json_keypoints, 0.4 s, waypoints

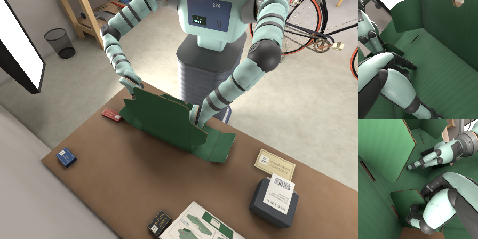R 514 -104 41, 38 -1 -92, 3 100 0, 0, tips 16 28 90, 16 41 91, 5 38 50. L 480 24 10, 0 0 -100, 3 100 0, 63, tips 12 12 102, 13 -89 103, 5 -37 62. Base. Camera 878 252 761, -49 -27 -83, -42 90 -5
{"right": {"points": [467.7, -102.8, 152.1, 513.2, -113.8, 41.1, 513.9, -93.8, 41.2], "thumb": [15.6, 28.2, 89.5], "index": [16.4, 40.6, 90.7], "middle": [5.0, 38.5, 50.4]}, "left": {"points": [479.5, 25.0, 130.3, 480.8, 65.8, 10.1, 478.5, -16.9, 10.5], "thumb": [11.6, 12.4, 101.8], "index": [13.1, -89.2, 103.4], "middle": [4.7, -36.9, 62.0]}, "base": [0.0, 0.0, 0.000]}

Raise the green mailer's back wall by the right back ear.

{"right": {"points": [473.0, -103.0, 148.4, 517.8, -114.1, 37.1, 518.3, -93.7, 37.2], "thumb": [17.5, 46.4, 80.3], "index": [19.9, 27.2, 79.2], "middle": [5.5, 37.9, 53.0]}, "left": {"points": [484.2, 24.3, 126.3, 485.2, 55.4, 6.3, 483.0, -6.8, 6.3], "thumb": [12.6, 4.1, 103.9], "index": [12.3, -73.5, 106.5], "middle": [4.7, -36.9, 62.8]}, "base": [-0.2, 0.4, 0.000]}
